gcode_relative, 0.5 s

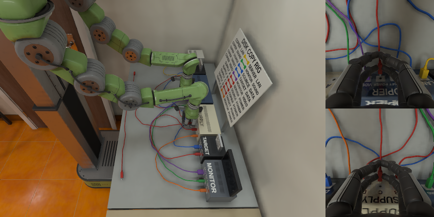R 579 -105 850, -8 0 -100, -5 100 0, 0, tips 19 -1 146, 18 8 146, -18 11 145, -18 -10 145. L 575 112 850, -5 0 -100, 6 100 0, 0, tips 18 1 146, 18 -7 147, -18 -9 146, -18 12 146. Base. Camera 418 -680 1677, 3 63 -77, 100 -1 2

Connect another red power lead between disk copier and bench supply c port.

T1 G91 G1 X5.4 Y1.4 Z-0.5 A0.0 B1.0 C-0.5 S0.6
T2 G91 G1 X4.6 Y-0.1 Z-1.2 A0.0 B1.0 C0.5 S0.2
